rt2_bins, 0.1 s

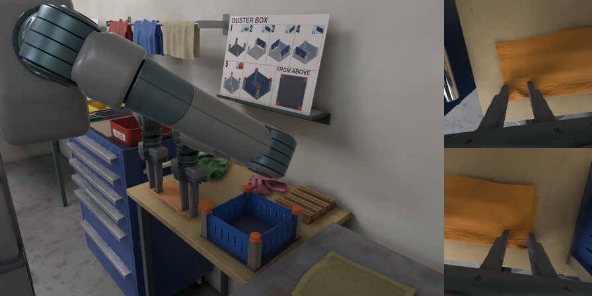R 405 -39 865, 0 0 -100, 12 -99 0, 38. L 380 169 865, 1 0 -100, 13 -99 0, 38. Base. Camera -32 -847 1428, 54 77 -36, 82 -57 1

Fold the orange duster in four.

0 126 128 128 128 128 128 180 126 127 128 128 128 128 178 128 128 128
